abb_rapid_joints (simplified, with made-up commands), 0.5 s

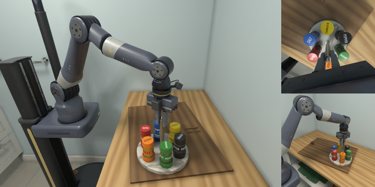R joints 22 43 65 0 72 103, 562 -200 177, 0 -1 -100, 82 -57 1, 18. Torso joints 571. Base. Camera 548 -725 556, -11 90 -43, 99 9 -6
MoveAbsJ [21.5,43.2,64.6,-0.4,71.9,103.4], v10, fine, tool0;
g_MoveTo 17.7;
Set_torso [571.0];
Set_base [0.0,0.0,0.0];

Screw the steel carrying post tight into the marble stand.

MoveAbsJ [21.4,43.1,65.0,-0.3,71.2,166.7], v10, fine, tool0;
g_MoveTo 9.3;
